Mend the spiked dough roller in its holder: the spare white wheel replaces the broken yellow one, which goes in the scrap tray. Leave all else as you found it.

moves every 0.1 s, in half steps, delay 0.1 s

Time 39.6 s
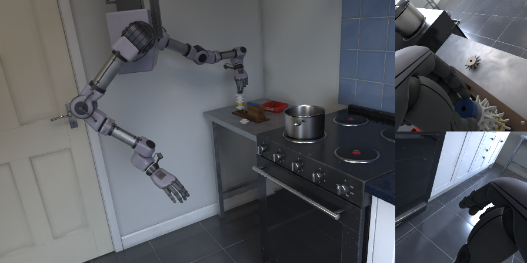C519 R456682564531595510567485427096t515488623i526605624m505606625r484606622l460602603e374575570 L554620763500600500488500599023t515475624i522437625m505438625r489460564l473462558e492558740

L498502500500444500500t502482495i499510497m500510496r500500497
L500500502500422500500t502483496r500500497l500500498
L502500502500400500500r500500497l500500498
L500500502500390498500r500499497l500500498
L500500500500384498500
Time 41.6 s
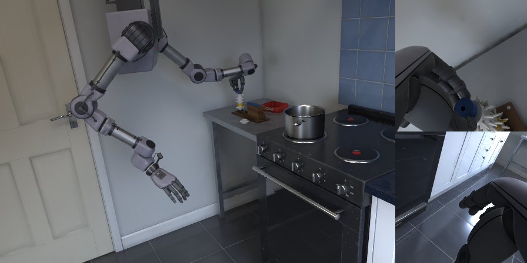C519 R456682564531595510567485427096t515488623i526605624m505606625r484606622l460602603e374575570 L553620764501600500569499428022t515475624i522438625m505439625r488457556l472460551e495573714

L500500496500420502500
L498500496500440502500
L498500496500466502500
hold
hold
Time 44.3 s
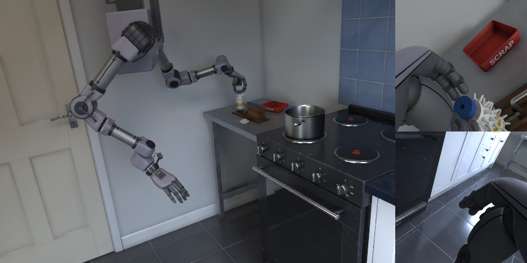C519 R456682564531595510567485427096t515488623i526605624m505606625r484606622l460602603e374575569 L554620763499600501402499479037t515479625i523427625m505428626r489460566l473462559e451583742

L502498500496610500500
L502498500496610498500
L500498502496612500500
L500498502498612500500
L500496498496614500500
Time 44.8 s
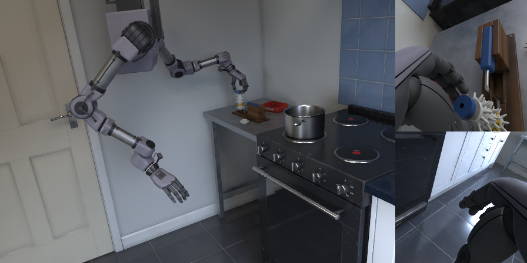C519 R456682564531595510567485427096t515488623i526605624m505606625r484606622l460602603e374575570 L553621763500600502429498571037t515479625i523427625m505428626r489460566l473462559e465572749

L500496498496602500500
L500496496496582502500
L498498496498568502500
L498498496500548502500
L498496496500522502500
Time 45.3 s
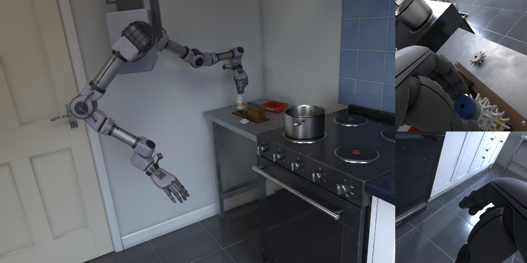C519 R456682564531595510567485427096t515488623i526605624m505606625r484606622l460602603e374575570 L553620763502600500492500600037t515479625i523427625m505428626r489460566l473462559e493557740

hold
hold
Lt500499500m500501500
Lt500495500i500504500m500504500
L498500500t500494500i500505500m500505500
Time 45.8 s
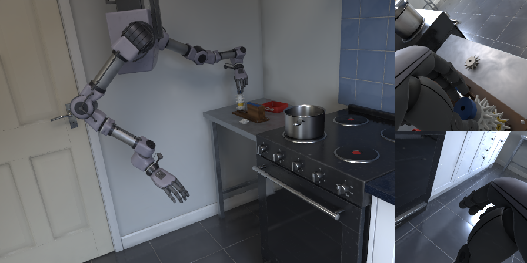C519 R456682564531595510567485427096t515488623i526605624m505606625r484606622l460602603e374575570 L553620763501600500494500600034t515478625i523428625m505429626r489460566l473462559e494556739

Lt500498500i500505500m500506500
Lt500501500i500505500m500506500
Li500505500m500506500
Li500505500m500506500
Li500505500m500501500
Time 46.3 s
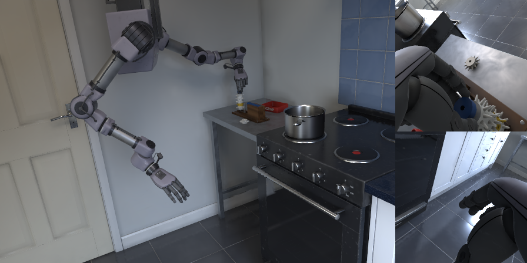C519 R456682564531595510567485427096t515488623i526605624m505606625r484606622l460602603e374575570 L553620763500600500494500600026t515478625i522437625m505438626r489460566l473462559e493556739

Li500505500m500500499
Lt501495499i500501499m500503498
L500500502500496502500t501488498i500504499m500507498r500500498l500500499
L500500502500476500500t501485497i500505498m500508498r500500497l500500497
L502500502500452500500i499506498r500500497
L498502500500434500500t502485497i499507498m500509497r500500497l500500498
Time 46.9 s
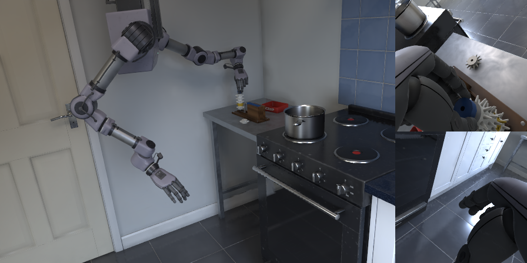C519 R456682564531595510567485427096t515488623i526605624m505606625r484606622l460602603e374575570 L553620763500600501483500598022t514475625i522438625m505438626r489460564l473462557e486562742

L500502502500412500500t502484496i499508498m500510496r500500497l500500498
L500502502500394500500t503482495i499508497m500511495r500500497l500500498
L498500500500388498500i499509497r500500497l500500498
L500500500500386498500r500499497l500499498
L500500500500386496500t502482495m500510496r500499497l500499498
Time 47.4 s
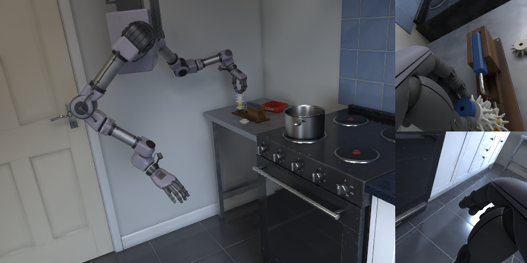C519 R456682564531595510567485427096t515488623i526605624m505606625r484606622l460602603e374575570 L553620763499600501415498553021t515475624i522439625m505439625r489460559l473462554e457574750

L500500500500386496500
L500500502500386498500
L500500504500386498500r500499499l500499499
L500500504502386500500
L498500502502384500500
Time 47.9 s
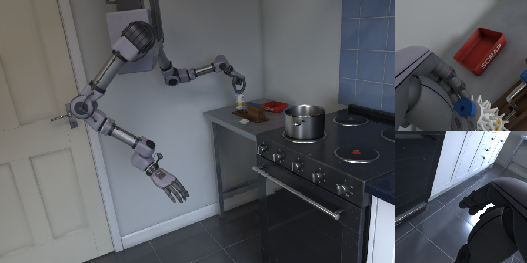C519 R456682564531595509567485427096t515488623i526605624m505606625r484606622l460602603e374575570 L554620764500600499411500455021t515475624i522439625m505439626r488458556l472461552e454587736

L498500502502386500500
L498500502502384502500
L496500500500386502500
L496500498500388502500
L496500500502386502500
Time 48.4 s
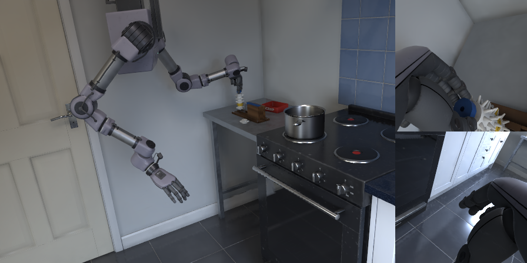C519 R456682564531595509567485427096t515488623i526605624m505606625r484606622l460602603e374575570 L553620764501600499492499400021t515475624i522439625m505439625r488458556l472460552e475587717

L498500498500388502500
L498500498500386502500
L498500498500392502500
L498498496500404502500
L498500496500422502500
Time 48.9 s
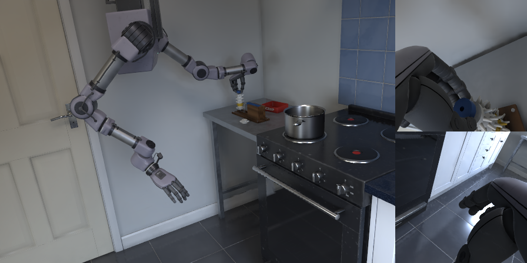C519 R456682564531595510567485427096t515488623i526605624m505606625r484606622l460602603e374575570 L553620764501600500579500438021t514475624i522439625m505439626r488458556l472460552e500567715

L498500498500448500500
Lt502486497i500506498m500508497r500499500l500499499
Lt502487497i500505498
hold
L500500500t501489498i500505499m500506498
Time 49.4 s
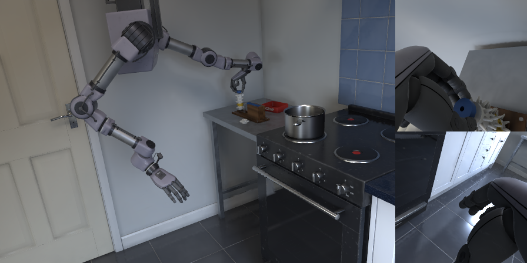C519 R456682564531595510567485427096t515488623i526605624m505606625r484606622l460602603e374575570 L552620764500600500593500464022t515475624i522439625m505439626r488457556l472459551e506557716

Lt500495499i500502499m500503499
Lt500501500i500501500m500500499
Li500499500m500499500
L500500500500504500500
L500500500500526500500t500501500i500499500m500499500
L500500500500554502500t500502500i500498500m500498500
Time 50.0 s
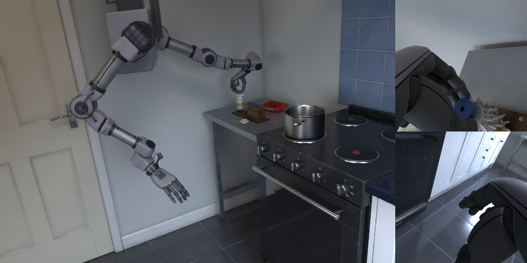C519 R456682564531595510567485427096t515488623i526605624m505606625r484606622l460602603e374575570 L552620764501600500592500462026t514478625i522437625m505437626r488457556l472459551e504561715

L500502500500578502500t500505500i501493500m500493500r500501502l500501502
L502502502500598500500t500505500i501491500m500491500r500502506l500501504
L502502502500608500500t500502500r500503507l500501504
L500502500500612500500t500499500r500502506l500501505
L502500500500612500500t501497500r500501504l500501504
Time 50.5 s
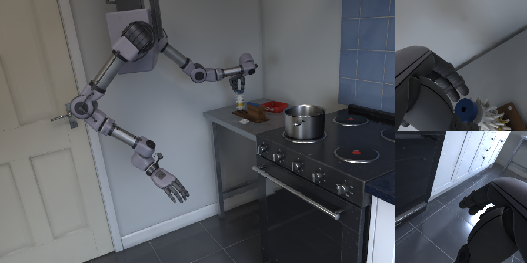C519 R456682564531595510567485427096t515488623i526605624m505606625r484606622l460602603e374575570 L553620764500600500537500407039t514482625i523428625m505428626r489460562l472461555e483583715

L502500500500614500500l500501504
L502500500500612498500t500498500m500500499r500500502l500501502
L502500500500612498500
L504500500498614498500
L504500500498614500500
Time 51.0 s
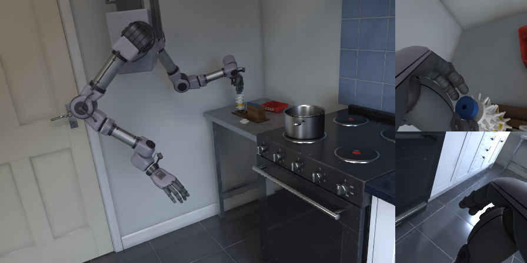C519 R456682564531595510567485427096t515488623i526605624m505606625r484606622l460602603e374575569 L553620764499600501440500420037t515479625i523428625m505427625r489460566l473462559e458590729

L502498500498612498500
L502498498498612498500
L500498498498612500500
L502498500496610500500
L502498500496612500500
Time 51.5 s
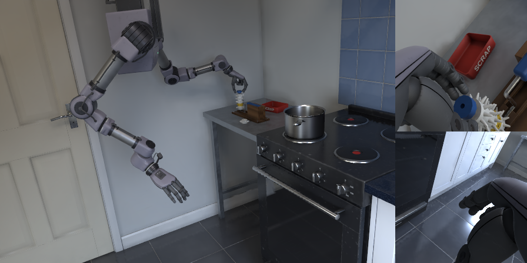C519 R456682564531595510567485427096t515488623i526605624m505606625r484606622l460602603e374575569 L553620763499600502400499509037t515479625i523428625m505427625r489460566l473462559e452578749

L500498502496612500500
L500498500496612500500
L500498500496612500500
L500496498496602500500
L500496496496586500500
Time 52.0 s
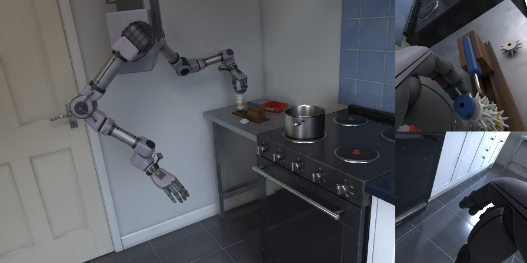C519 R456682564531595510567485427096t515488623i526605624m505606625r484606622l460602603e374575570 L553621764501600501454499589037t515479625i523428625m505427625r489460566l473462559e478567745

L500496496498570502500
L497496494498546504500
L499494494500520504500
L496498498500504502500
hold
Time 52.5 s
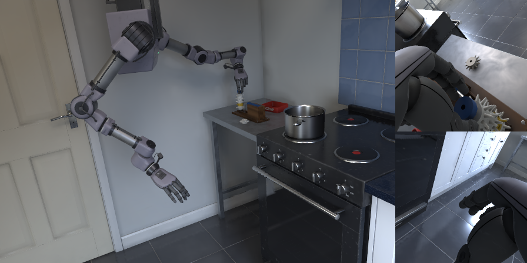C519 R456682564531595510567485427096t515488623i526605624m505606625r484606622l460602603e374575570 L553620763500600500495500600037t515479625i523428625m505427625r489460566l473462559e494556739

L500500500
hold
hold
Lt500498500i500501500
L502500498t500495500i500505500m500504500
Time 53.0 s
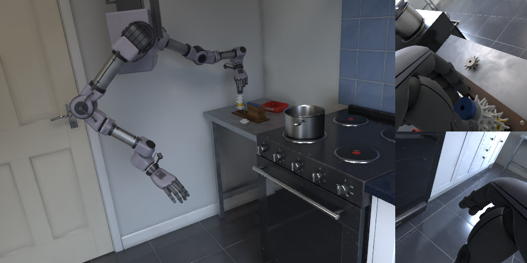C519 R456682564531595510567485427096t515488623i526605624m505606625r484606622l460602603e374575570 L553620763500600500494500600036t515479625i523428625m505427625r489460566l473462559e494556739

Lt500494500
Lt500495500i500505500m500504500
L500500500t500500499i500505500m500504501
Li500505500m500504500
Lt500501500i499505500m500505500
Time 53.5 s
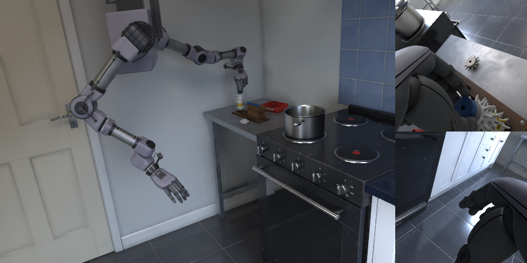C519 R456682564531595510567485427096t515488623i526605624m505606625r484606622l460602603e374575570 L553620763500600500494500600027t515476624i522436626m505434626r489460566l473462559e494556739

Li500501500m500505500
Lm500505500
L500500502500496500500m500505500
L500502502500474500500t501492499i500505499m500502499r500500499
L500502502500452500500t501486497i499508498m500504497r500500497l500500498
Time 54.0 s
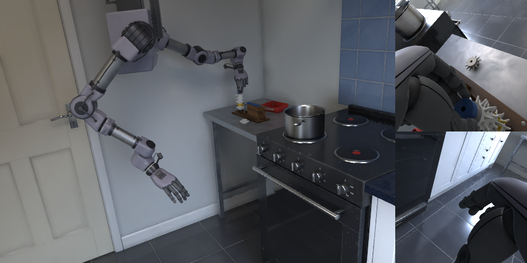C519 R456682564531595510567485427096t515488623i526605624m505606625r484606622l460602603e374575570 L554620763500600500487500599024t515477625i522437626m505439626r489460566l473462559e491559740

L498502502500434500500t502481495i499510497m500506496
L500500502500412500500m500508496r500500497l500500497
L500500502500396500500i499510497r500500497
L500500500500386498500r500500497l500500498
L502500500500386498500r500500497l500500498
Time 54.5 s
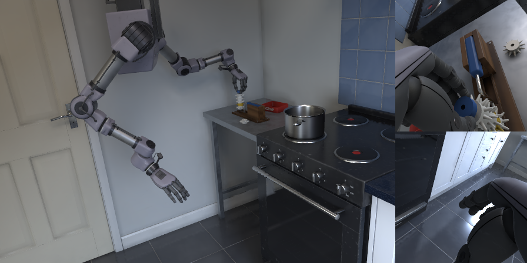C519 R456682564531595510567485427096t515488623i526605624m505606625r484606622l460602603e374575570 L553620763499600501421498561021t514474624i522437626m505439625r489460561l473462556e462573750

L502500500500384496500r500499497l500500498
L502500500500388496500
L500500500500386496500r500499498l500499498
L500500502500386498500
L500500502502384500500
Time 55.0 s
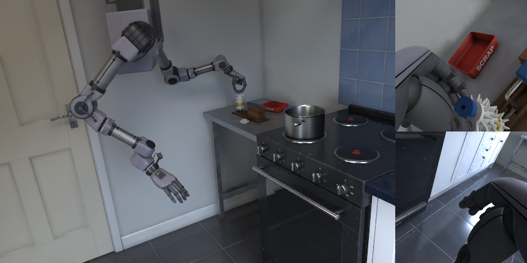C519 R456682564531595509567485427096t515488623i526605624m505606625r484606622l460602603e374575570 L553620764500600499407499464021t514474624i522438626m505439625r488459557l473461553e451585740

L500498502502386500500r500499499l500499499
L500500502502384500500
L498500502502384502500
L498498500502386502500
L498500498502388502500
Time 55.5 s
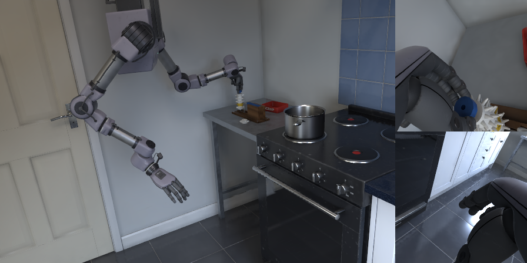C519 R456682564531595509567485427096t515488623i526605624m505606625r484606622l460602603e374575570 L553620764501600499481499402021t514474624i522438626m505439625r488458556l472460552e470589719

L498500498502386502500
L498498498500386502500t504483496i499510497m500506498r500499499l500499499
L498498498500386502500
L498498498500390502500
L498498498500406502500
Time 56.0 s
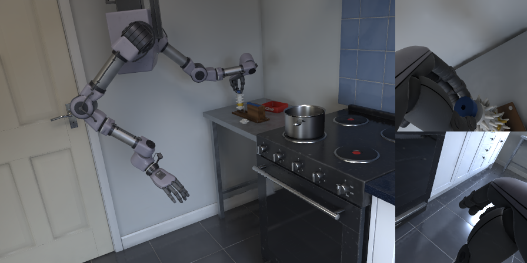C519 R456682564531595510567485427096t515488623i526605624m505606625r484606622l460602603e374575570 L553620764501600500573499431021t515474624i522437626m505439625r488457555l472460551e496572714

L498498498500420502500
L498496498500450502500
L498492498500478500500t502485496m500505498
L498490498t502486496i499510497
L498490500t501488497i499509497m500504498
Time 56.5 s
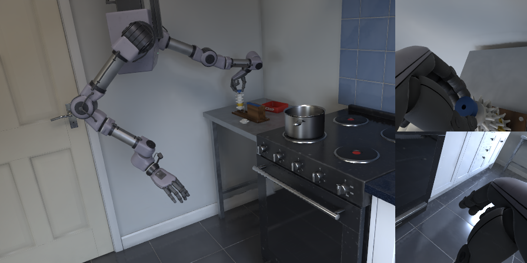C519 R456682564531595510567485427096t515488623i526605624m505606625r484606622l460602603e374575570 L552618764500600500594500465021t515474624i522437626m505439625r488457555l472460551e506558716

L502492502
hold
Li499508498m500503499
hold
hold
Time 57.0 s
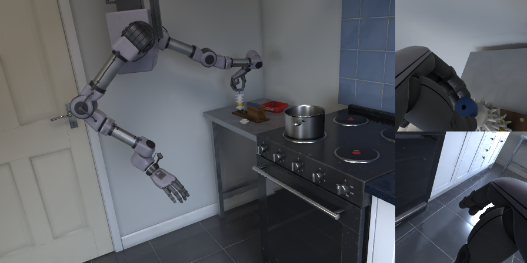C519 R456682564531595510567485427096t515488623i526605624m505606625r484606622l460602603e374575570 L552617764500600500594500465022t515475624i522437626m505439625r488457555l472460551e506557716

L500500500500512500500t501489498
L500500500500526500500
L498500500500536502500
L500498500500538502500m500503499
L502498500500536500500t502489497
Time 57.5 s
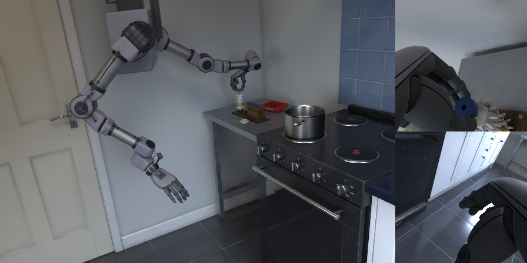C519 R456682564531595510567485427096t515488623i526605624m505606625r484606622l460602603e374575570 L552617764499600500583501445022t515475625i522437626m505439625r488457555l472460551e500566715

L500500500500536498500
L500500500500536500500
L500498500500536500500
L502498500500536500500
L500498502500538500500t501490498
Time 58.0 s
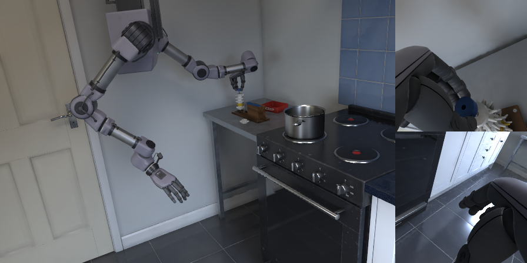C519 R456682564531595510567485427096t515488623i526605624m505606625r484606622l460602603e374575570 L553617764500600500561500421022t515475624i522437626m505439625r488457555l472460551e492576714

L500488502500528500500
L498474502500516500500
L492470503500514500500
L480476506500522500500
L471484509500530500500
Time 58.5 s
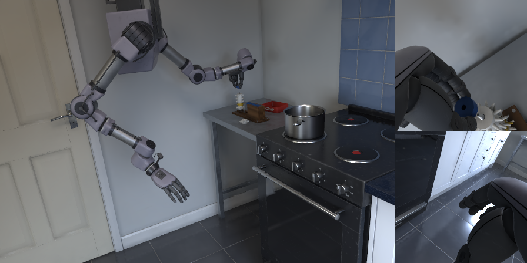C519 R456682564531595510567485427096t515488623i526605624m505606625r484606622l460602603e374575570 L551611765500600500543500410022t515475624i522438626m505439625r488457555l472460551e486581716

L465486511500534500500
L465488511500536500500t501488498
L465488509500536500500t501487497i499509497m500504499
L463488509500536500500t501485497
L463486511500536500500m500505498
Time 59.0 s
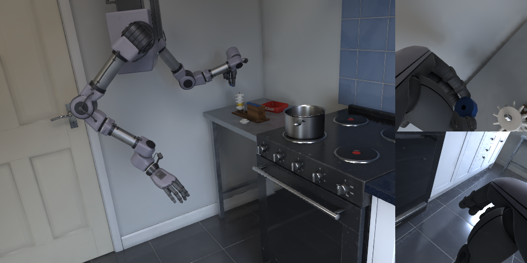C519 R456682564531595510567485427096t515488623i526605624m505606625r484606622l460602603e374575569 L542608767500600500512500401022t514475624i522438626m505439625r488457555l472460551e470588723

L465486511500536500500t502487497m500504498
L465486511498538500500t502490498i499508498m500503499
L469492509498536500500
L477496508500536500500
L482510504500524500500
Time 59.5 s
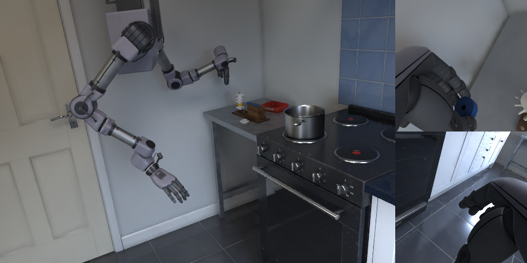C519 R456682564531595510567485427096t515488623i526605624m505606625r484606622l460602603e374575569 L533605770500600500479500402022t514475624i522437626m505439626r488457555l472460551e451587737

L484524503
L488524503
hold
hold
hold
